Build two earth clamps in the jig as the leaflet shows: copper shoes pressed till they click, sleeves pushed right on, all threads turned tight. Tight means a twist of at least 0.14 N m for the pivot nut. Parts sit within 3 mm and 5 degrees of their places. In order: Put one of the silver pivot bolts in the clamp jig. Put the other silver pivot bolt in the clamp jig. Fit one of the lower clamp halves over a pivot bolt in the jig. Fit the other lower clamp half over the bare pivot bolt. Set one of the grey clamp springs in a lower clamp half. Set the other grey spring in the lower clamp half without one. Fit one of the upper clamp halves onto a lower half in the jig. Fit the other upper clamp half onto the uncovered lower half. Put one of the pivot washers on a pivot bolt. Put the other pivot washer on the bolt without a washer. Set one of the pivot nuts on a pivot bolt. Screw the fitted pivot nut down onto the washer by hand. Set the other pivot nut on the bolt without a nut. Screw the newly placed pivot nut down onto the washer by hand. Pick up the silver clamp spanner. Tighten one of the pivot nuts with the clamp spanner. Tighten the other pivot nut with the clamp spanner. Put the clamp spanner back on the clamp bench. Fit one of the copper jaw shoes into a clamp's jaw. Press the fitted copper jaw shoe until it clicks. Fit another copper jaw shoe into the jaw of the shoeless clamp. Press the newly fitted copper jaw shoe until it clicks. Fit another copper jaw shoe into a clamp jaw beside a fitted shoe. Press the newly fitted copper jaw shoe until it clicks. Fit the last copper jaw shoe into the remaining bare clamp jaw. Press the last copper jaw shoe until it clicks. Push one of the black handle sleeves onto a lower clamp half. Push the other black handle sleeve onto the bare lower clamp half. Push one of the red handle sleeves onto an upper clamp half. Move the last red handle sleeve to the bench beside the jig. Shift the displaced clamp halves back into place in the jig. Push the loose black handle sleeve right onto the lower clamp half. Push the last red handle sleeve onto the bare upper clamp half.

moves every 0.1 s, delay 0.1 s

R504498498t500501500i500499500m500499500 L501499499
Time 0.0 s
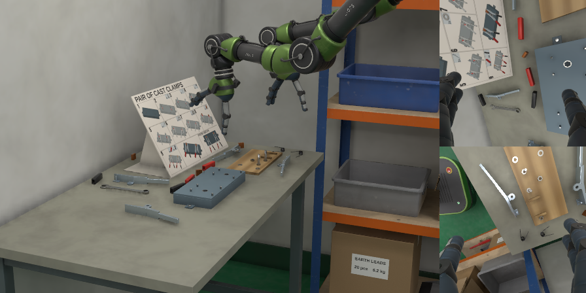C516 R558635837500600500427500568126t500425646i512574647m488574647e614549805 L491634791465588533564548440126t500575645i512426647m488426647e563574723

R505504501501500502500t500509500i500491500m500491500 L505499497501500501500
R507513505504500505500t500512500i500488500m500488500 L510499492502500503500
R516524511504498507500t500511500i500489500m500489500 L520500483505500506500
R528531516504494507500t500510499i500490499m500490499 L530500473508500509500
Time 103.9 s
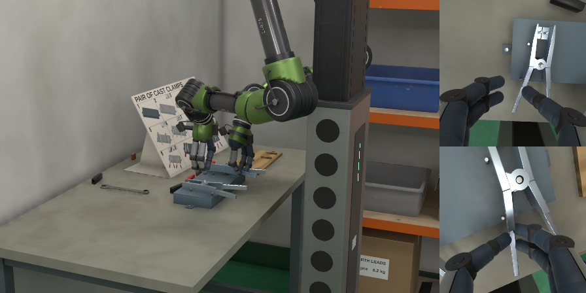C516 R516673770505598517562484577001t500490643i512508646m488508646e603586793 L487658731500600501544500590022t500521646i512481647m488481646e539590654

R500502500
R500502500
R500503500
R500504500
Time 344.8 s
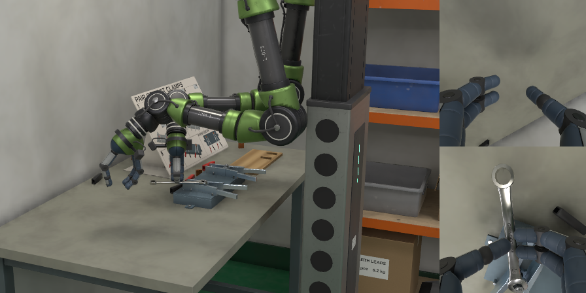C516 R467674744500600496497504600004t500489629i512510631m488510631e550613781 L428658699475597505413480454034t500526646i512475647m488475647e537609671

hold
hold
R501499502500503500500
R501499505500507500500
R502499509500513500500
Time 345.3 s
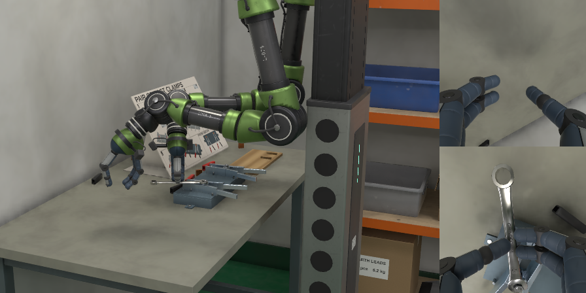C516 R467674744500600496498504600004t500489629i512510631m488510631e551613781 L428658699475597505413480454034t500526646i512475647m488475647e537609671

R502500512500518500500
R503499515500521500500
R503499515500522500500
R504499513500519500500
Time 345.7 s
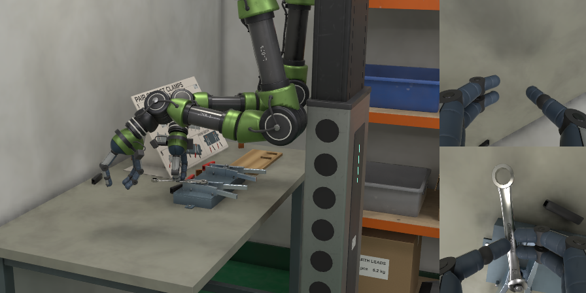C516 R467674749500600495522504597004t500489629i512510631m488510631e557614782 L428658699475597505413480454034t500526646i512475647m488475647e537609671

R503499509500514500500
hold
hold
hold
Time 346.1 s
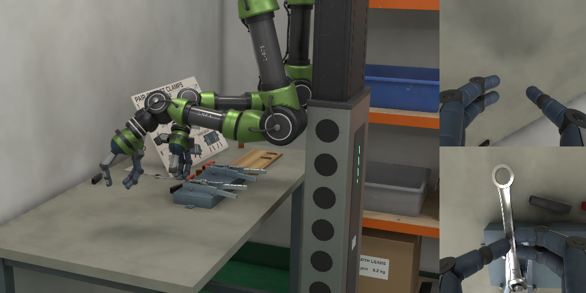C516 R468674751499600495534505594004t500489629i512510631m488510631e560614782 L429658699475597505413480454034t500526646i512475647m488475647e537609671

hold
R502500502501504500500
R503500505500508500500
R505499509500514500500
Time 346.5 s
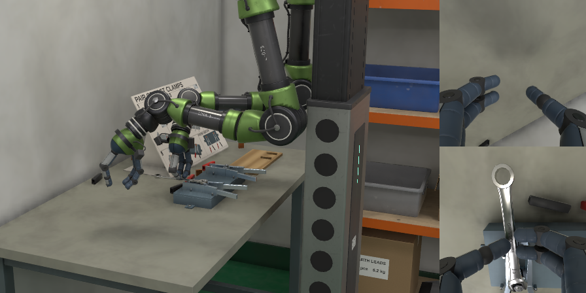C516 R468674752499600496536504593004t500489629i512510631m488510631e561614783 L428658699475597505413480454034t500526646i512475647m488475647e537609671

R506499511500518500500
R508499513500521500500
R509499513500522500500
R508499510500519500500
